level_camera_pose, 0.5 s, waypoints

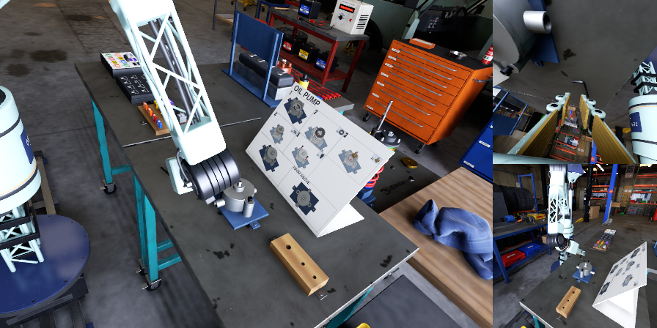R -105 569 693, -28 60 75, -89 14 -44, 27. Base. Camera 631, 10 61 79, 99 -16 0
R474642423472560575411514456027 B500500500

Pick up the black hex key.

R468645425449571549431500428027
